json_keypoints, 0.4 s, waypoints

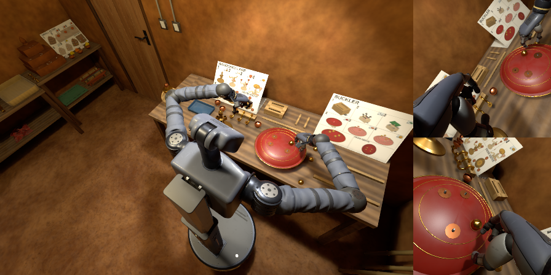R 574 -215 116, 0 0 -100, 67 74 0, 24, tips 15 19 124, 15 74 125, 6 43 75, -10 40 66, -22 39 60. L 490 130 312, 0 0 -100, -89 45 0, 29, tips 16 -17 107, 17 -77 108, 6 -44 74, -10 -40 66, -21 -39 60. Base. Camera -213 -275 1165, 41 44 -80, 60 -79 -12
{"right": {"points": [573.9, -215.6, 236.0, 559.1, -231.7, 116.0, 589.0, -198.7, 116.1], "thumb": [14.7, 19.3, 124.2], "index": [15.3, 74.3, 125.3], "middle": [5.8, 43.1, 74.5], "ring": [-9.7, 40.3, 65.6], "little": [-21.7, 38.8, 59.6]}, "left": {"points": [489.9, 130.5, 432.1, 468.1, 141.1, 312.0, 511.7, 119.3, 312.1], "thumb": [15.9, -16.7, 106.6], "index": [16.6, -77.4, 108.1], "middle": [6.3, -43.5, 74.3], "ring": [-9.6, -40.1, 66.1], "little": [-21.4, -38.7, 59.7]}, "base": [0.0, 0.0, 0.000]}

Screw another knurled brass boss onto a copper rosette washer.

{"right": {"points": [617.6, -249.0, 230.6, 601.0, -263.9, 110.5, 634.6, -233.3, 110.7], "thumb": [14.8, 19.0, 124.2], "index": [15.0, 74.6, 125.2], "middle": [6.2, 43.4, 74.0], "ring": [-9.8, 40.2, 65.5], "little": [-21.6, 38.7, 59.6]}, "left": {"thumb": [15.9, -15.8, 107.0], "index": [16.6, -77.4, 108.0], "middle": [6.3, -43.5, 74.4], "ring": [-9.6, -40.2, 66.2], "little": [-21.3, -38.7, 59.8]}, "base": [-0.1, 0.0, 0.000]}
